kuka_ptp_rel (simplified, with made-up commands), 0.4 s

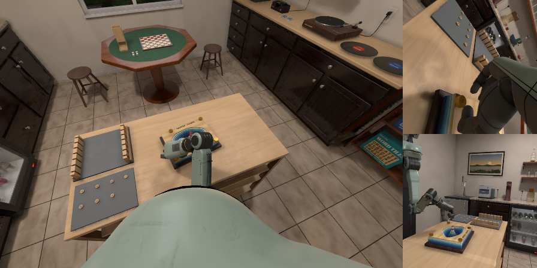R joints 10 3 122 44 -104 -86, 502 69 83, 36 3 -93, 3 100 5, 17, tips 22 31 129, 23 82 131, 8 52 89, -13 49 79. Torso joints 625. Base. Camera 102 -11 796, 59 -9 -80, -15 -99 0

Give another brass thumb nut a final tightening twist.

PTP_REL {A1 -0.09, A2 -0.33, A3 0.34, A4 -0.42, A5 -0.01, A6 -0.29}
